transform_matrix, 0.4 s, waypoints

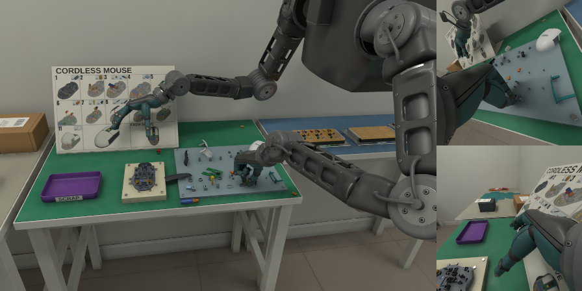R 604 -178 98, 31 52 -79, 93 -34 14, 96, tips 15 -12 123, 21 106 124, 4 106 125, -13 107 122. L 260 43 18, 4 -6 -100, -51 86 -7, 0, tips 15 -37 125, 16 -58 126, 6 -44 69, -10 -41 61. Base. Camera 525 782 587, -19 -84 -50, -98 19 5
right matrix: 0.198 0.929 0.311 0.604 0.780 -0.342 0.523 -0.178 0.593 0.139 -0.793 0.098; gripper: 0.096; thumb: 0.015 -0.012 0.123; index: 0.021 0.106 0.124; middle: 0.004 0.106 0.125; ring: -0.013 0.107 0.122
left matrix: -0.859 -0.511 0.036 0.260 -0.512 0.857 -0.060 0.043 0.000 -0.070 -0.998 0.018; gripper: 0.000; thumb: 0.015 -0.037 0.125; index: 0.016 -0.058 0.126; middle: 0.006 -0.044 0.069; ring: -0.010 -0.041 0.061
base: 0.000 0.000 0.000

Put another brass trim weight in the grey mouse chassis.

left matrix: -0.803 -0.594 0.043 0.298 -0.596 0.801 -0.058 0.043 -0.001 -0.072 -0.997 0.058; thumb: 0.016 -0.045 0.123; index: 0.017 -0.051 0.124; ring: -0.010 -0.041 0.062
